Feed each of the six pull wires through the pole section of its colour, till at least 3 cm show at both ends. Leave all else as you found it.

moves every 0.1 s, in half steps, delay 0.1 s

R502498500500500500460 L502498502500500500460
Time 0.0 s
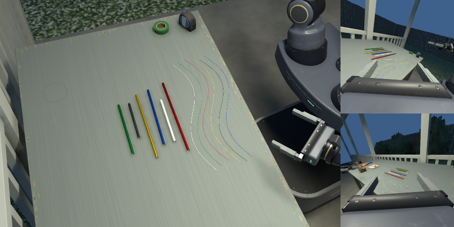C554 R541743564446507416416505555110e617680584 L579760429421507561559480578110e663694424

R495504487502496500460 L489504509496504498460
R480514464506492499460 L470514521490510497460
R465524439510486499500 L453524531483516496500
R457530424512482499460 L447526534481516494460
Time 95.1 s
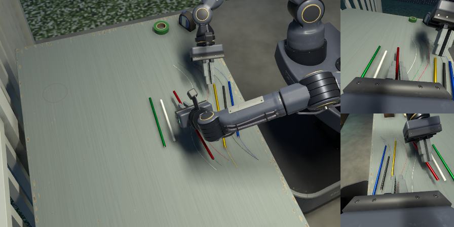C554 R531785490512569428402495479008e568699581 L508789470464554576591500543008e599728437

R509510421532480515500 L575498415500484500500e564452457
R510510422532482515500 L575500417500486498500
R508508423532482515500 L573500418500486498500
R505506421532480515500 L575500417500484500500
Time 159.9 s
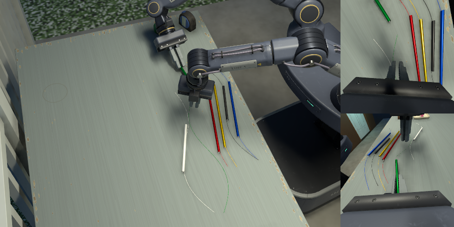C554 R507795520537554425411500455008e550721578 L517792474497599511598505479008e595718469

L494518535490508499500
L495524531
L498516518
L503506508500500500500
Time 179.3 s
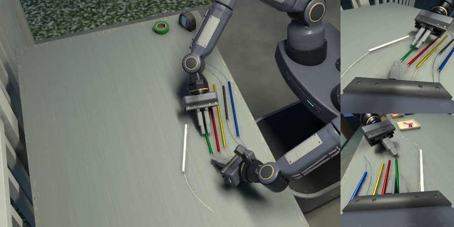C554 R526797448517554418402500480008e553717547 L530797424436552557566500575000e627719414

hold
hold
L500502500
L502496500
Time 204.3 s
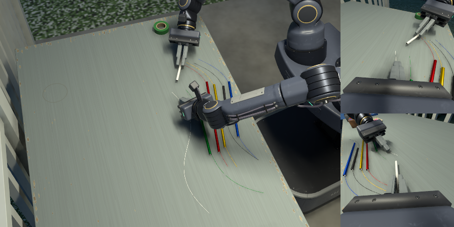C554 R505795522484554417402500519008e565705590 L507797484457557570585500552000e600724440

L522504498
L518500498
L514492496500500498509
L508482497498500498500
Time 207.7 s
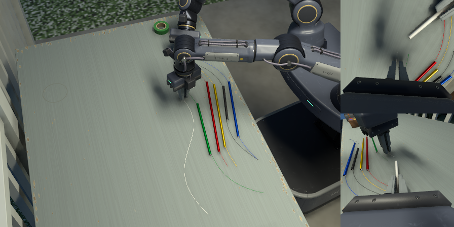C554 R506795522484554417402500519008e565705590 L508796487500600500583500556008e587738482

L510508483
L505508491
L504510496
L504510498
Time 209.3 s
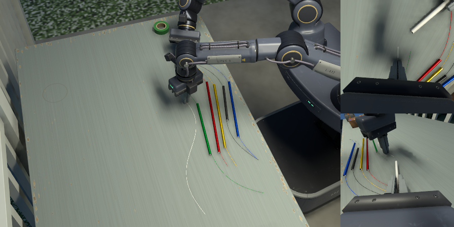C554 R506795522484554417402500519008e565705590 L509799484500600500583500556001e588734482

L502490498500500500500
L504484498
L504482500
hold
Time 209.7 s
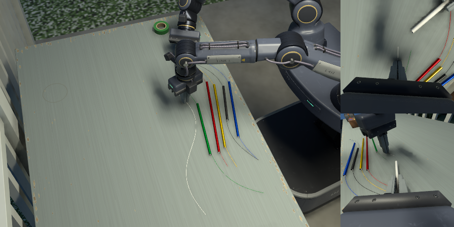C554 R505795522484554417402500519008e565705590 L509798484500600500583500556001e588734481

hold
hold
hold
R493498491500486500500 L504498500500504500500
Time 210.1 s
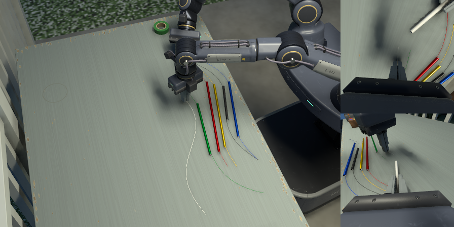C554 R506794522484554417402500519008e565705590 L509796484500600500583500556001e588734481

R484498484500472500500 L506498501500510500500
R480500482500464500500 L506498501500512500500
R480500484500462500500 L506498501500512500500
R480500484500462500500 L506498499500512500500
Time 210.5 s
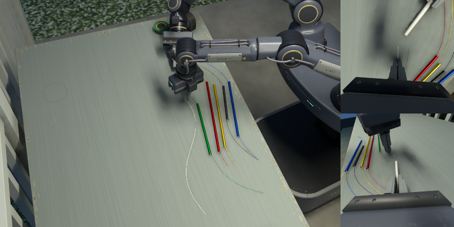C554 R502795519500554416400500500008e560710587 L510796484500600500586500550001e588733481

R480500484500464500500 L506500499500510500500
R480498484500464502500 L506498499500506500500
R480498484500464502500
R480498484500462500500
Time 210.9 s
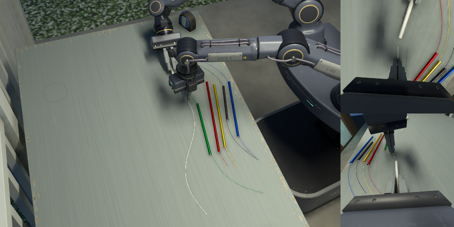C554 R497795516522554419403500474008e551720581 L510796484500600500589500545001e589732482

R480500486500464500500
R489500487500474500500
R496498484500484500500
R502498484500490500500
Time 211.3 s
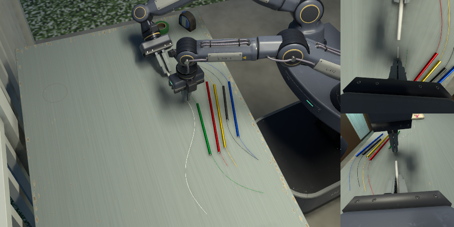C554 R494795514540554426412500453008e543734572 L510796484500600500589500545001e589732482

R506498483498492502500
hold
hold
hold
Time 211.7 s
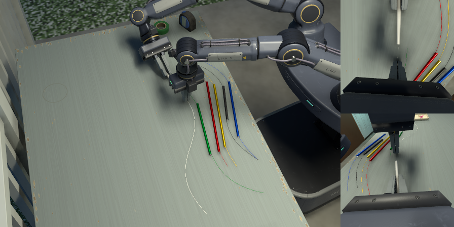C554 R494795511543554427414500449008e542737569 L510796484500600500589500545001e589732482

R506498495
R507496489
R508496485
R510498485
R516498480
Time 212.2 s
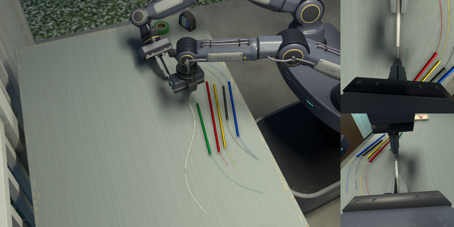C554 R495795510543554427414499449008e542736569 L510796484500600500589500545001e589732482

R517496474
R521496468
R519498470
R514498480
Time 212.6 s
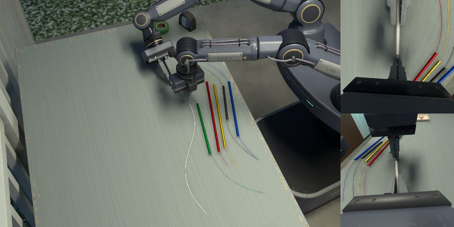C554 R498795505543554427414499449008e543733568 L510796484500600500589500545001e589732482

hold
hold
hold
L502498500500500500507
R502498500
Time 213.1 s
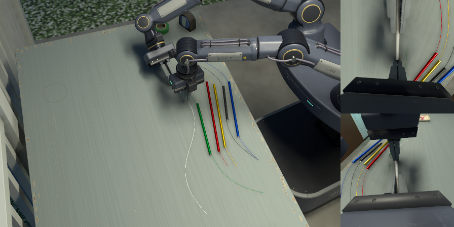C554 R499795502543554427414499449008e543732567 L510796484500600500589500545001e589732482

hold
hold
hold
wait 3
L506494497
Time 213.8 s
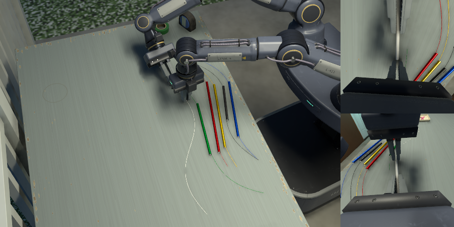C554 R499795502543554427414499449008e543732567 L510796484501600500589500545007e588733482

L507486493
L508476483502500504500
L513474470507498505500
R504498496502498500500 L511478457513496509500
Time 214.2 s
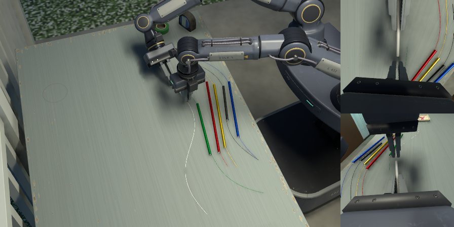C554 R499795502543554427414499449008e543732567 L511793482499600501589500545007e589730481

R505498489502494500500 L506488447520492514500
R504498483500492500500 L500496442526490519500
R504498481500492500500 L497498440531490523500
R506500481500492500500 L497498440531490523497
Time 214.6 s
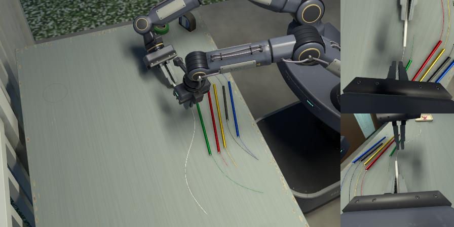C554 R499795500546554429416500446008e543734565 L511791471488598515586502550007e595719471

R506498481500490500500 L497498440528490521500
R504498485500492500500 L498496444528490521500
L498496442530490521500
L497494440531490523500
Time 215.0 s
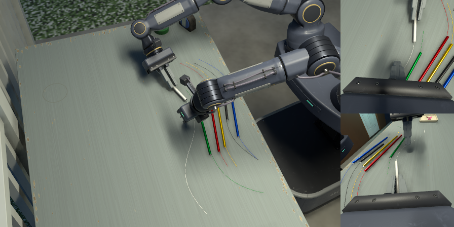C554 R500795497550554432419500441008e541737561 L510791459472590534582504557000e600715456

L497496440528490521500
L497494440528490521500
L497496440528490521500
L497494438531490523500
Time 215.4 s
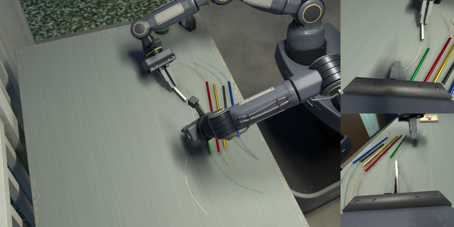C554 R500795497550554432419500441008e541738561 L509790447457576549577503564000e605716441

L497494438531490523500
L498496442526492519500
L500502446522492516500
L501512456515494510500
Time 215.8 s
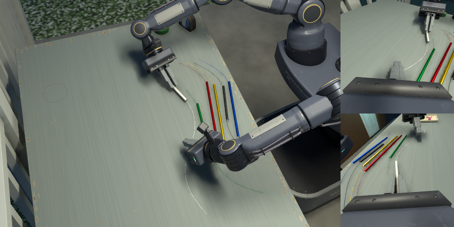C554 R500795497550554432419500441008e541738561 L508790434443558559572501569000e609724426

L502522462507498505500
L501520474
L501510488
L502502498
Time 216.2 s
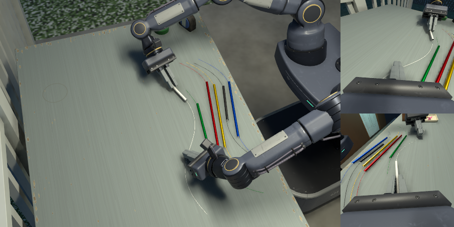C554 R500795497550554432419500441008e541738561 L508794427440553560571500570000e609731421

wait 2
L502498502
hold
L500496504
hold
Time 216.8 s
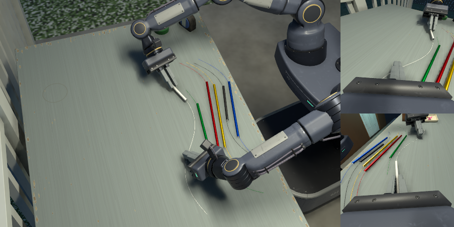C554 R500795497550554432419500441008e541738561 L508794427440553560571500570000e609731421

hold
hold
L504506502
L506514499
L506518499
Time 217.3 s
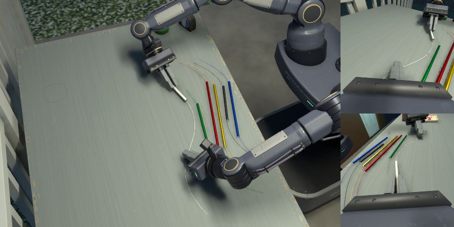C554 R500795497550554432419500441008e541738561 L508794428440553560571500570000e609731421

R506498497 L504512500
R514496478502504502500 L502506502
R523494457504510504500
R530492442504518504500
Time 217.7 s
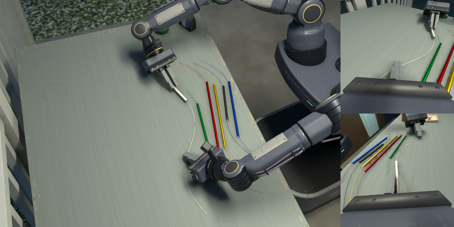C554 R501795495549554432419500442008e542736560 L508797427440553560571500570000e609733420

R532492440504526504500
R530494446504532504500
R527494455504536502500
R526496463502538502500
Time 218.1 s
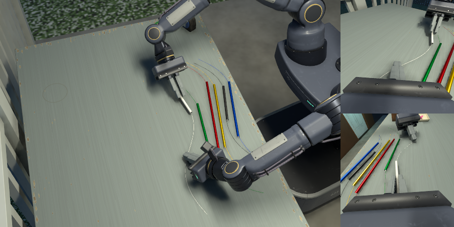C554 R507794483535558426410500456008e547724560 L508797427440553560571500570000e609733420

R524498465502538500500
R522498465500538500500
R520498464500538500500
R520498462500538500500
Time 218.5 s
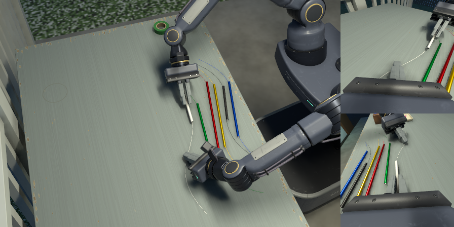C554 R511794475515559420402500482008e553714562 L508797427440553560571500570000e609733420

R518500458500536500500
R513500450500536502500
R508498443500532502500
R499498438500520500500
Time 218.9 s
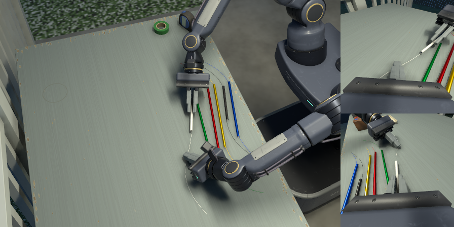C554 R515794466493559419400500509008e557709561 L508797427440553560571500570000e609733420

R491498435
R487498439500502500500
R489498453
R485500473498494500500 L498502502
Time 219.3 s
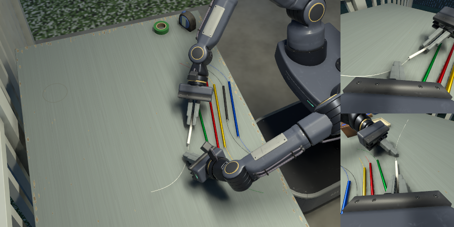C554 R513794453486559420402500518008e557711551 L508797427440553560571500570000e609733420

R481504494494486503500 L494502503
R480508504492484503500 L490502501
R486506504492484501500 L490502501
R494508503494490501500
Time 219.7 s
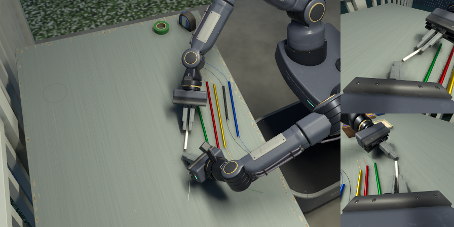C554 R510795450491557418401500511008e554715548 L507797427440553560571500570000e608734421

R498510502494496501500
hold
hold
hold
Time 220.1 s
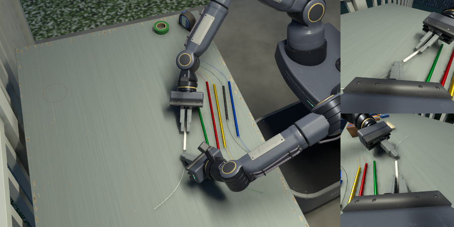C554 R509797450495554416400500506008e551719550 L506797427440553560571500570000e608734421

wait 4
R500500502
hold
hold
R502498502
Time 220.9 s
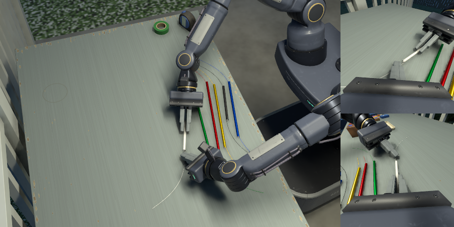C554 R509797450495553416400500506008e551719550 L506797427440553560571500570000e608734421

hold
hold
R502498500500500500505
hold
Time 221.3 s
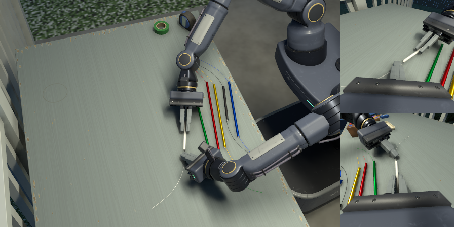C554 R509797450495553416400500506008e551719550 L506797427440553560571500570000e608734421

hold
hold
hold
hold
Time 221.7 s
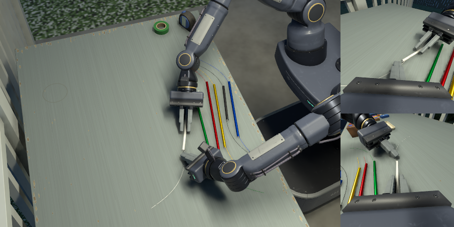C554 R509797450495554416400500506013e551719550 L506797427440553560571500570000e608734421

R500494502
R502474502 L500496502
R503454506500500500527 L500488502
R506448521 L500472502
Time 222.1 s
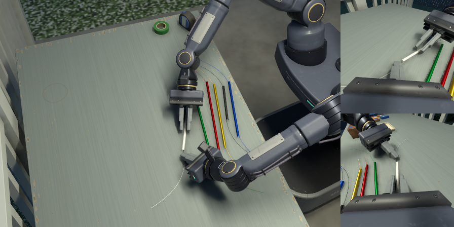C554 R509795450495554416400500506013e552718550 L506797427440553560571500570000e608734421

R511458543502502500500 L506460501500500500540
R516466573 L522456500
R522472592502502500500 L546460493498498500500e532446499
R523476604502502500500 L571464486
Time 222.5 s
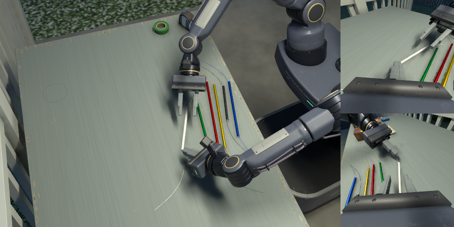C554 R511786461494554416400500507040e557709557 L509789427440553560571500570000e610730421

R526476606502504500500 L593468482498498498500
R524478606 L602472479
R525478602502502500500 L603472481500500498500
R524478606502502500500 L604472481500500498500
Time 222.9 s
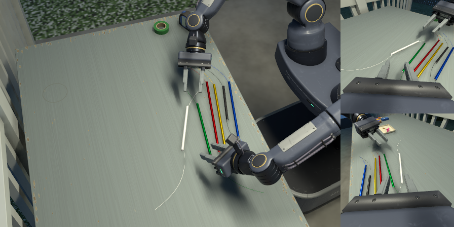C554 R515781480492555417400500510040e565701572 L525784424440554558570501572040e623715420

R523478604502502500500 L603472483498500496500
R522478606502502500500 L603472481
R523478604502502500500 L601472481498500498500
R524476608 L603472481
